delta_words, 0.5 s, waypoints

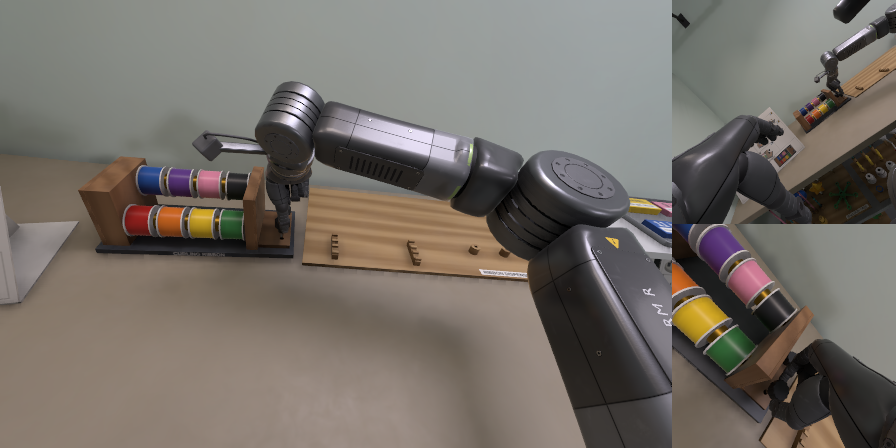R -60 312 427, 10 99 -6, -25 8 96, 13, tips 15 26 124, 15 64 125, 7 45 63, -10 43 56, -22 41 51. L -323 108 -180, 2 87 50, -3 50 -87, 96, tips 15 12 123, 21 -106 124, 4 -106 125, -13 -107 122, -28 -104 102. Base. Head -24 20. Camera 1174, 8 58 81, 99 -13 0

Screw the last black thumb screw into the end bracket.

R down 9 cw 1 close 13t501510498i502490497m500500500r500500500l500500500 L right 0 B500500500
